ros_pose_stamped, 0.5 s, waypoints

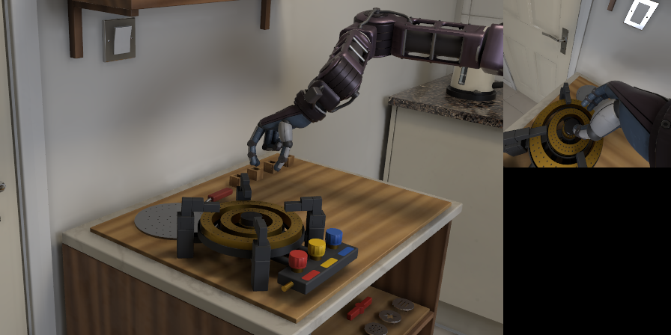R 472 -488 200, 37 4 -93, 10 -99 0, 34, tips 13 16 104, 20 62 105, 5 63 105, -8 34 55, -18 33 50. Base. Camera 1424 184 613, -76 -56 -34, -61 79 5
pose: {position: {x: 0.4716, y: -0.4878, z: 0.2000}, orientation: {x: -0.981, y: -0.050, z: -0.188, w: 0.012}}
gripper: {position: 0.0343}
thumb: {thumb_x: 0.0128, thumb_y: 0.0156, thumb_z: 0.1044}
index: {index_x: 0.0201, index_y: 0.0624, index_z: 0.1054}
middle: {middle_x: 0.0051, middle_y: 0.0627, middle_z: 0.1054}
ring: {ring_x: -0.0082, ring_y: 0.0337, ring_z: 0.0555}
little: {little_x: -0.0178, little_y: 0.0328, little_z: 0.0499}
base: {forward: 0.0000, left: 0.0000, turn_left: 0.000}

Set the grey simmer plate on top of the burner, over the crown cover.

pose: {position: {x: 0.3890, y: -0.6327, z: 0.1626}, orientation: {x: -0.972, y: 0.024, z: -0.235, w: -0.004}}
gripper: {position: 0.0340}
thumb: {thumb_x: 0.0127, thumb_y: 0.0159, thumb_z: 0.1044}
index: {index_x: 0.0196, index_y: 0.0628, index_z: 0.1054}
middle: {middle_x: 0.0052, middle_y: 0.0631, middle_z: 0.1052}
ring: {ring_x: -0.0083, ring_y: 0.0338, ring_z: 0.0552}
little: {little_x: -0.0176, little_y: 0.0328, little_z: 0.0500}
base: {forward: 0.0001, left: 0.0000, turn_left: 0.000}
